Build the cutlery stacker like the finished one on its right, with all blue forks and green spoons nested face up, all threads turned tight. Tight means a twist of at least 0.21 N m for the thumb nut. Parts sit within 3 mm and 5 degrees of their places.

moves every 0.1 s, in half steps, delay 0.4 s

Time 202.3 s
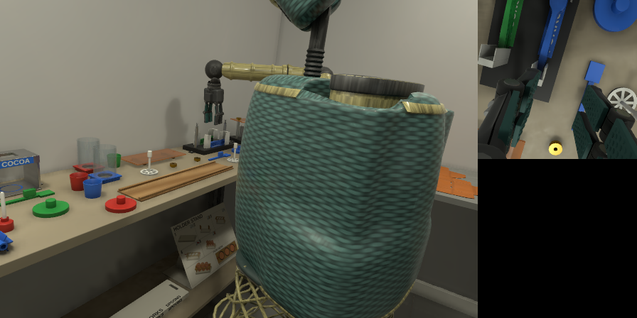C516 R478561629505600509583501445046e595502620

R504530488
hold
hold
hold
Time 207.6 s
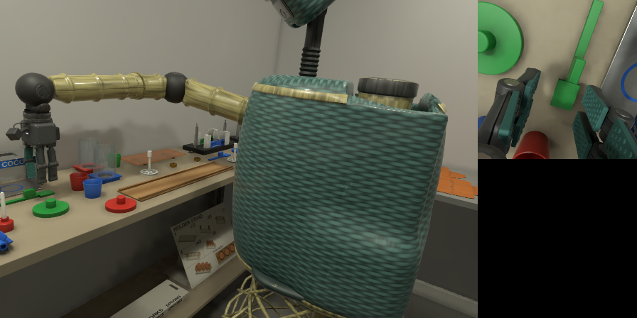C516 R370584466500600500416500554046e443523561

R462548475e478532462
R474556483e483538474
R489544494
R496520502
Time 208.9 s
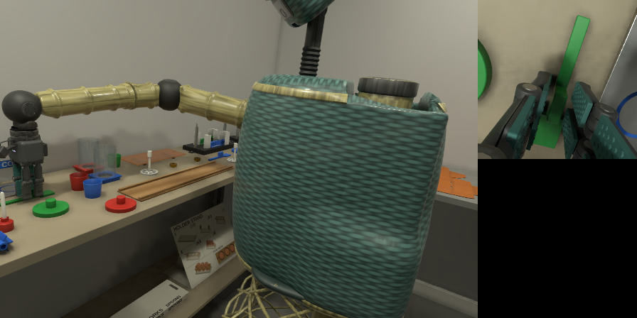C516 R363596462500600500417500555024e439529554

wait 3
R502486499
R502460499
R504430500e504468500
R509406501e507460501
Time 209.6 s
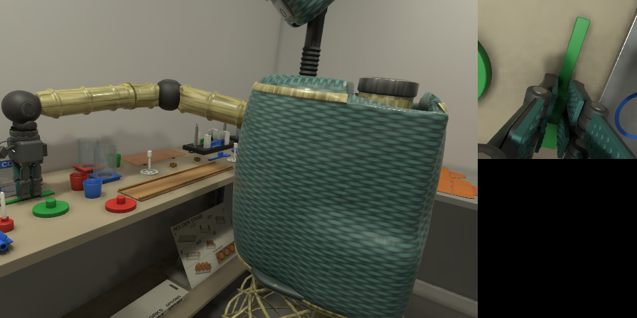C516 R362596462500600500417500555012e439529554

R513394499e512446502
R517388500e513440501
R525390498e514444503
R532398498e517442504
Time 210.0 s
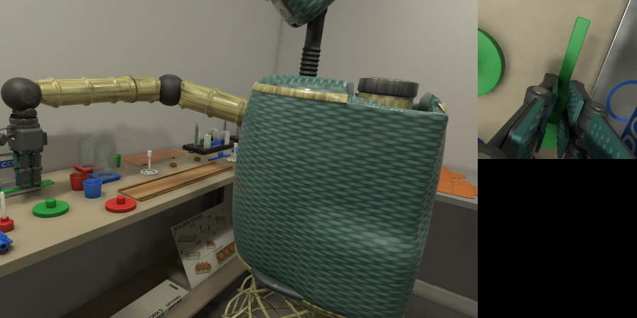C516 R363585462500600500417500555012e439525554

R538418497e516454508
R542444496e516468513
R531470496e511482511
R514490498e504494505
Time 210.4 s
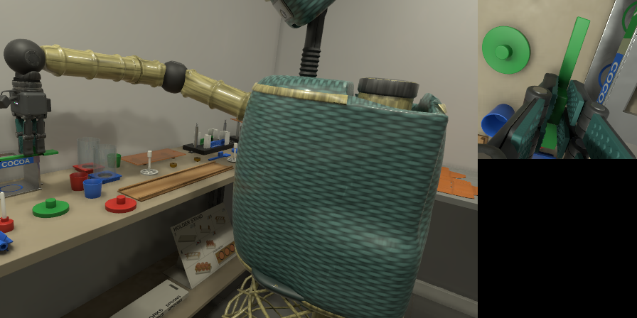C516 R368561461500600500417500555012e442513555

Re501500502
hold
hold
B500500497
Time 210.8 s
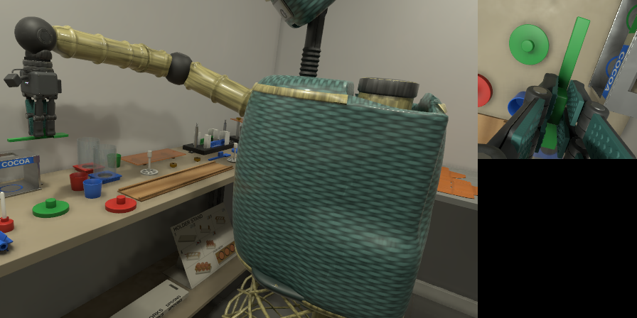C516 R375551461500600500417500555012e445505557

B500500486
B500500471
R502498506 B500500457
B500500445
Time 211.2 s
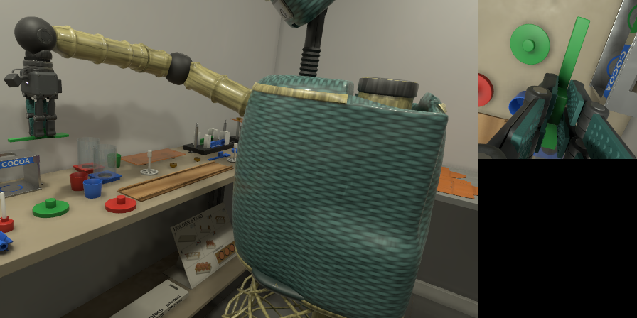C516 R375551461500600500417500555012e445505557

B500500436
R501498502500502500500 B500500430
B500500428
B500500430
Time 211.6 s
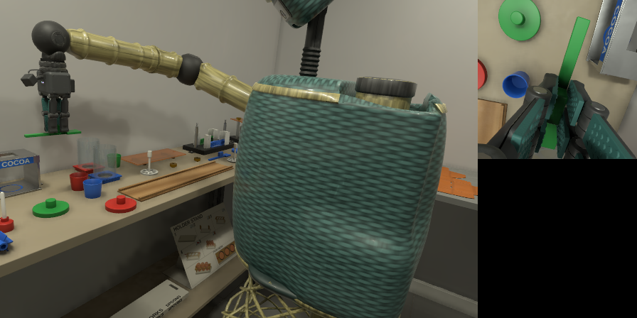C516 R377551479500600500423500563012e454505565

B500500435
B500500442
B500500455
R498500496 B500500468
